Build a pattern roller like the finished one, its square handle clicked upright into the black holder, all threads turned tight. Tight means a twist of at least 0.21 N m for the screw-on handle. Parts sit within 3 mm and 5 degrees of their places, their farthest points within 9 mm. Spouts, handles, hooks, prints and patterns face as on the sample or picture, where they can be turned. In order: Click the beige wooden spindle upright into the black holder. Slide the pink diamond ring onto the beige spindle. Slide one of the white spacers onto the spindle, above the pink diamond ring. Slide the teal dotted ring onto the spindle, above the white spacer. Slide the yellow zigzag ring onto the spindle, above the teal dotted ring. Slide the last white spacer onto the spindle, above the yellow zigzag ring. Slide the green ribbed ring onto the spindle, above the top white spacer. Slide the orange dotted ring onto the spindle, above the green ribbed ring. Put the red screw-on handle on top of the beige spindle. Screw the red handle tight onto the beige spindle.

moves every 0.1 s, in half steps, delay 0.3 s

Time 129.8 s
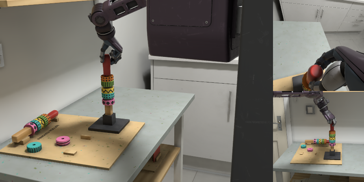C517 R470568568460590520583526550025t511520604i520558605m505559605r491536547l482535543e526500523

Rt500498500i500502500m500502500
Rt500496500i500504500m500504500
R498500498t501493500i500507500m500507500r500499501l500500501
Rt502494500i500505500m500507500r500500503l501498502
Rt502497500m500504500r500499504l500499504
Rm501500500l500499503
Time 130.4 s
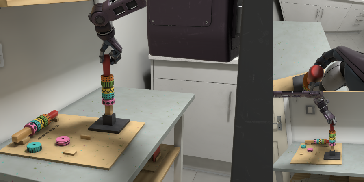C517 R469568568460590520583526550030t510518605i520561605m505561605r491536547l482535543e525500523

R502498498498484498500m500498500r500498504
R502498502491442491500r500499504l500500503
R499496506485404485500r500499503
R499496506484386479500r500500502e530494507
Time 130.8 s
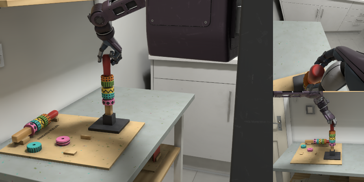C517 R469568568460590520583526550041t512513605i520566605m505567605r491535551l482533546e525500523

R496496506488384475500l501500501
R492496501492382471500
R490496499499382470500
R490498497505382468500l500500501e482500496
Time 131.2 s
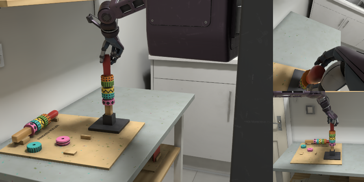C517 R469568568466594491548525584040t512513605i520566605m505565605r492534555l482533549e531499524

R492498495511384471500e482500498
R495498492515384471500e488500499
R497500490518384475500e502504500
R499500488524384480500e516502503
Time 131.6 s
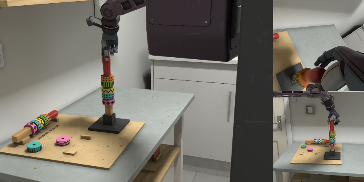C517 R469568569502597475477525594040t512513605i520566605m505565605r492534555l482533550e529499524

R501498488525382484500e526500504
R503498488527382490500
R507500489526382496500
R509500489526382500500
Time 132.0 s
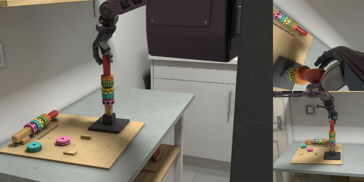C517 R468568568530595501419525553040t512513605i520566605m505565605r492534555l482533550e529499524

R511500493524382504500
R508500495519386508500
R510500497515390509500
R510500501511388511500
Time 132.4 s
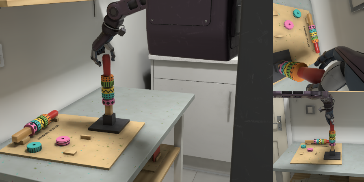C517 R469568568517590540405526482040t512513605i520566605m505565605r492534555l482533550e537501525

R508500501509392511500t500506500i500494500m500494500
R502500498505428508500t500502500i500498500m500499500
R500498496504468504500t501508499i499496499m500497499r500500499l500500499
Rt500505500i500494500m500495500r500500501l501500500
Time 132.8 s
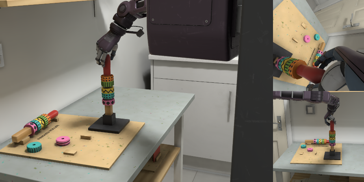C517 R470568568476585547442526423040t512513605i520566605m505565605r492534555l482533550e539507524

Ri500495500m500496500
Rt500498500i500501500m500496500
Rt500502499i500498499m501500500
Rt501509498i499495499m500498499r500500499l500500499
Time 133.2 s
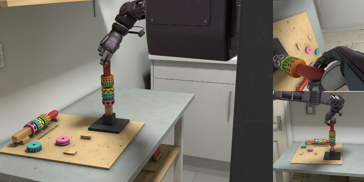C517 R469568568458582538469526409030t513518604i520561605m505561605r492534555l482533550e533509523

Rt501515497i499492499m500495499r500500497l500500498
Rt501513498
R500498496500508500500m500496499r500500497l500500498
R496498496498544496500l501500498
R495498494495584490500r500500498
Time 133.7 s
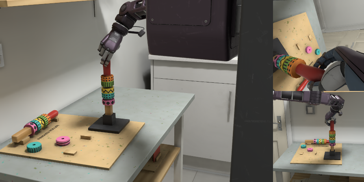C517 R469568568458583538469526409027t513519604i520560605m505558605r492534555l482533549e533509523

R493498493491606489500r500500498l500500498
R490498495489612491500t501513497i499492498m500495498r500500498l500500498e511470507
R490498497485614493500t502514496m500494498r500500498
R490496499480616494500t502516496i499491498r500500498l500500498
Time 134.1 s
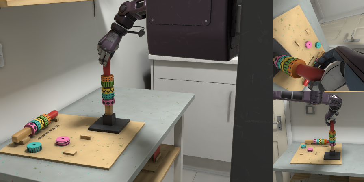C517 R469568568473584547446527420027t513519605i520560606m505557605r492534552l483533547e538508524

R492496503476618498500r500501498l500501498
R494496503474618502500
R498496504473618506500t503517496e458492496
R499498506473618510500
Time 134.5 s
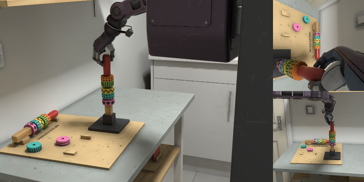C517 R469568568515590542406526478026t512519604i520559605m505557604r492533549l482533545e538503525

R502498504475620516500r500501499l500501499
R506498503478620522500
R506498501484618527500e504498500
R508498499485616529500
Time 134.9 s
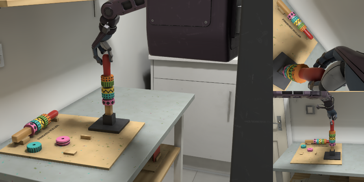C517 R469568569531595504417525549026t512519605i520558605m505557604r492534548l482534543e530501524

R508498497491616531500
R508500495497618532500e514494503
R507500491503618530500
R505500488508618529500
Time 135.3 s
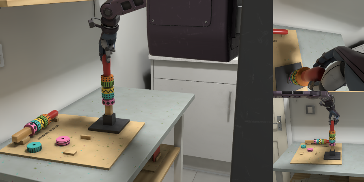C517 R469568569504597476473525593026t511520605i520558605m505558604r492535547l482535542e530501524

R503500488512618525500t505516496i499493498m500492498r499501500
R501502488516618521500e460508493
R499500490513586515500e462500493
R499500494507544507500
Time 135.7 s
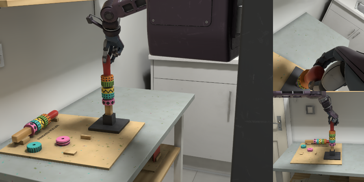C517 R469568569471595486536525590026t511520604i520558605m505558605r492535547l482535542e532500524

hold
hold
Rt505514497
Rt502507498i499497499m500497499
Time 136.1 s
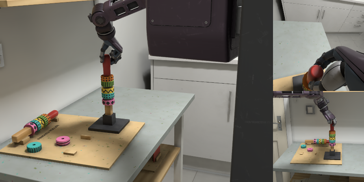C517 R470568568460590519582525552026t511520604i520558605m505559605r491536547l482535542e526501523

Rt500499500i500501500m500501500
Rt500498500i500503500m500503500
Rt500496500i500505500m500505500
Rt501493500i500506500m500507501r500500501l500500502
Rt501495500r500500503l500499503
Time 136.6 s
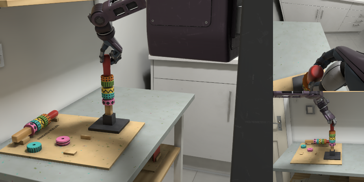C517 R470568568461590520583525550028t511518604i520559605m505559604r491536547l482535542e526501523

R500498496m500502500r500499504l501498505
Rt501500500r501497504l500499503
R500498498494468496500m500499500r500498503
R500498504487424489500r500499504l500500501
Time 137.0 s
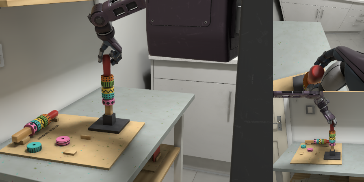C517 R469568568461590520583525550040t512513605i520565605m505566605r491536549l482535544e526501523

R499496506483394483500l500500501
R499496506486384479500l500500501e528490504
R496496504490384473500l500500501
R492496501496382472500l501500501
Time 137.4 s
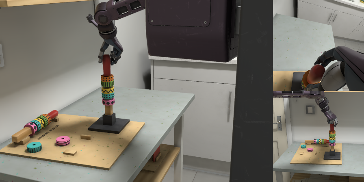C517 R469568568462592501564525573040t512513604i520565605m505566605r492533554l482533547e529501524

R488498497501382470500l501499502
R490498495507382468500l500500501
R493498493513384469500l500500501
R495498492517382471500e492496497
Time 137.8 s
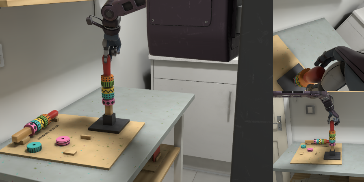C517 R469568569486596476506525597040t512513604i520565605m505566605r492534555l482533549e531500524

R497498490520382478500
R499498488524382482500
R503500488527382486500
R505500488529382492500
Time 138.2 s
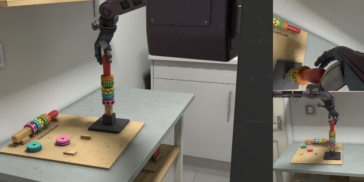C517 R468568568526596491432525568040t512513604i520565605m505566605r492534556l482533550e528500524

R507500489526382498500
R509500491524382502500e538514503
R509500493522384506500e532516499
R508498497517388510500e516526497
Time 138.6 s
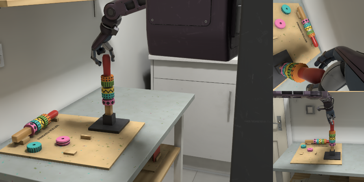C517 R468568568525592531403525502040t512513604i520565605m505566605r492534556l482533550e534501524

R510500499513390511500
R510500501511388511500
R506500501509404511500t500511500i500489500m500489500
R502500496503446506500t500504500i499498500m500498500
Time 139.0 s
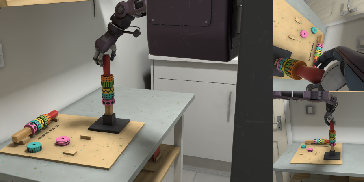C517 R469568568487586549428526436040t512513604i520565605m505566605r492534556l482533550e540505525

Rt500502500i499497500m500497500
R500498496t500502499i499497499m500498499
R500498498502500500500t501510498i500494499m500494498r500500499l500500499
Rt501516497i500492499m500492498r500500497l501500498
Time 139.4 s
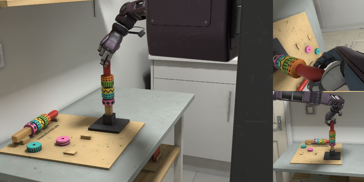C517 R469568568459583538467526409030t513518605i520561606m505560605r492534556l482533550e533510523

R498498496500520498500t501517496i499490498m500493498
R497496494497562492500l501500498
R495496494493596489500t501514497r500500498l500500498e547472510
R493496493491608489500t501511498i499493499m500496499r500500498l500500498
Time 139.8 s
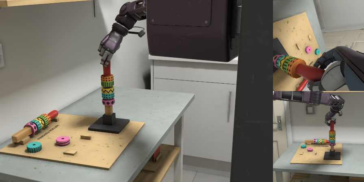C517 R469568568459583538468526409027t513519604i520560605m505557605r492534554l482533549e533510523

R490496495487612491500t501513497i499492498m500495499r500500498l500500498
R490496499483612492500t501515496i499491498r500500498
R492496501480616494500t502517496i499491498m500494498r500500498l500501498
R494496503478618498500r500501498
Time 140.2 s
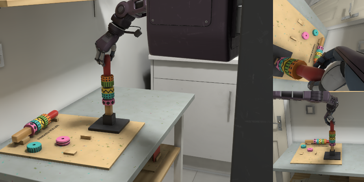C517 R469568568494587549422526444027t512519605i520559605m505557605r492533551l482533546e540505524

R496496504476620502500r500501498l500501498e458488496
R497496506475618508500
R502496504475620514500
R504496504476618518500e480496496
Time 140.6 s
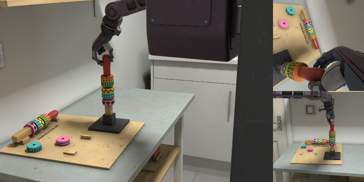C517 R469568568525592530403525504026t512519604i520559605m505557604r492534549l482534544e535502525

R506498503478616522500t505517496r500501499l500501500
R508498501484616527500
R508498497489618529500
R508498495495618530500e514496503
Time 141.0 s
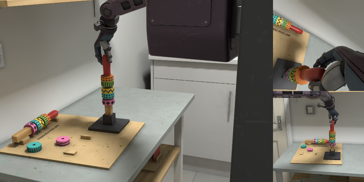C517 R469568569522597486439525576026t511519604i520558605m505557604r492534548l482535543e529501524

R507498493499618532500m499493498r499501500e512494503
R505500490505616531500
R503500488510616527500
R501500488514618523500
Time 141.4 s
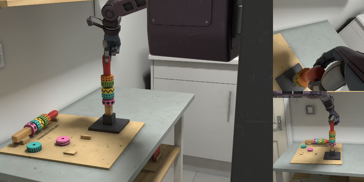C517 R469568569485596477508524597026t512520605i520558605m505558604r492535547l482535543e532500524

R499500488515610517500e453506492
R497500492511570511500e462498493
R496498496506528504500
hold
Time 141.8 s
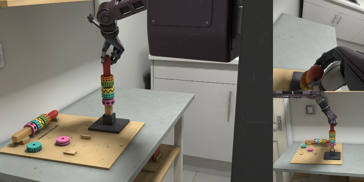C517 R470568568460591508571525565026t511520605i520558605m504558604r491536547l482536543e531501524

Rt506515496m501491498
hold
Rt503507498i499496499m500496499
Rt499500500i500501500m499500500
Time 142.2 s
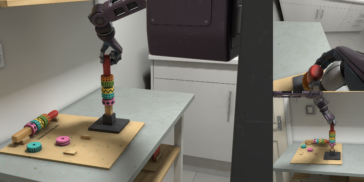C517 R470568568460590520583525550026t511520604i520558605m504559604r491536547l482536543e526501523

Rt499498500i500503500m499502500
Rt500496500i500504500m500505500
Rt501493500i500506500m500507500r500500501l500499502
Rt501495500m501507500r501497503
Rt501497500m501502501r500498505l501498504
Rr500499503
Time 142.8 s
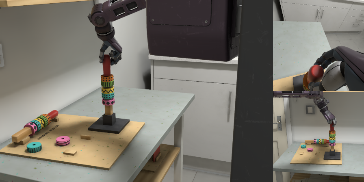C517 R469568568460590520583525550030t511518605i520561605m504561605r491536547l482536543e526501523

R502498500494472496500t501500500r500500502l500500501
R502498504487428489500r500500502l500500501
R499498506485396483500l500500501
R499496506486386479500r500500502
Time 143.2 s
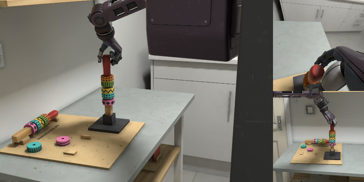C517 R469568568460590520583526550041t512513604i520566605m505566605r491533552l482533547e526501523

R496496504490382473500r500500502l500500501e506492503
R492496501495382469500l500500501
R490496499501384470500l500500501
R490498495505384468500
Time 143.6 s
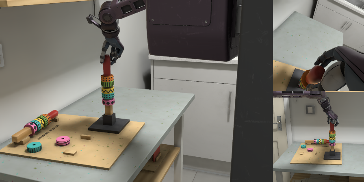C517 R469568569468594489543525587040t512513604i520566605m505566606r492533554l482533548e532500524

R493498493511382471500
R495498492516382473500l501500501
R497500490522384476500e506498501
R499500488526384480500e516496503
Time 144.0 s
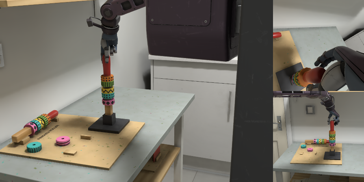C517 R469568569505597475472525593040t512513604i520566605m505566606r492533555l482533549e529500524

R501498486525384486500l500499500e528498504
R505500486527382492500e538508507
R507500489526380498500e546512504
R511500491524380502500e544518502
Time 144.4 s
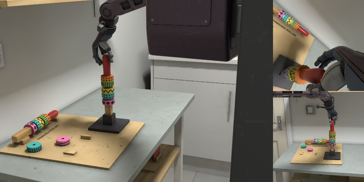C517 R468568568531595505416525549040t512513604i520566605m505566606r492533555l482533550e530500524

R510498495522384506500e532524501
R510500497519388508500e516532499
R508500497515388509500
R508500501511388511500
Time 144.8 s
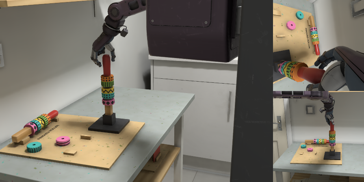C517 R469568568513590542406525476040t512513604i520566605m505566606r492533555l482533550e538502525

R506500501507402511500t500510500i500490500m500490500
R502500498505442508500t500504500i500498500m500498500
Ri500497500m500497500
Rt500501499i499497499m500498499
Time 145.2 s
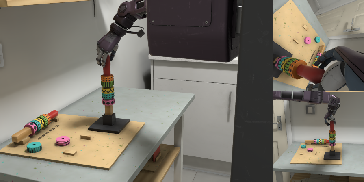C517 R470568568472585546447526419040t512513604i520566605m505566606r492533555l482533550e538508524

Rt501509498i499493499m500494498r500501499
Rt501515497i499491499m500492498r500500498l501500498
R498498496498516498500i499492498r500500497
R497496494497556492500t501514497i499491498l501500498e542480506
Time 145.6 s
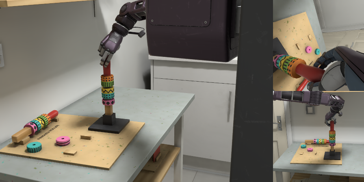C517 R469569568458582538468526409032t512517605i520562606m505561606r492533555l482533550e533510523

R495496494495592490500m500494498r500500498l501500498
R493496493491608489500t501515496r500500498
R490496495487612491500t501516496i499491498r500500498l500500498
R490496499483612492500r500500498l500500498e482474502
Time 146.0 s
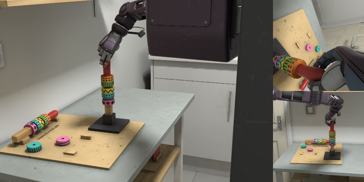C517 R469568568467584543455526415026t513519604i520559605m505557605r492534553l483533548e536509524

R492496501480616494500r500500498e466476501
R494496501478618498500r500501498l500501498e460478499
R496496504476618502500
R497496506473618508500
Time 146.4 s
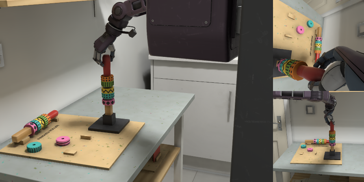C517 R469569568509589545410526466026t512519604i520559605m505557604r492533550l483533545e539503525

R501496506475618512500
R504496504476618518500t503516496r500501499l500501499
R506498503478620522500e488498499
R508498501484618527500t503515497i499493499
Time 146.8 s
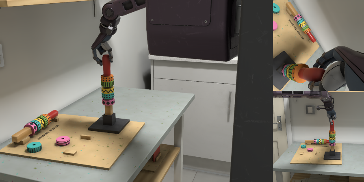C517 R469568568531594511411525538026t511519604i520558605m505557604r492534548l482534544e531501524

R508498499489618529500t504516496i499493498m500493498r499501499l500501500
R508498495495616532500
R509500493499616532500e514494503
R507500491505618531500e506494501
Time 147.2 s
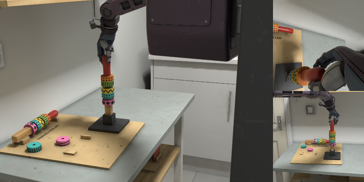C517 R469568569511597477462525589026t511519604i520558605m505558604r492535548l482534543e529500524

R505500488510618527500
R501500486514618523500
R499500488514610519500e455506492
R499500490511574513500
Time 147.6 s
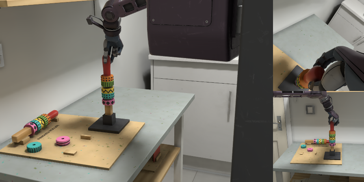C517 R470568569472595484532525591026t512519604i520557605m505558604r491536547l482535543e532499524

hold
hold
R498500498500500500500
hold
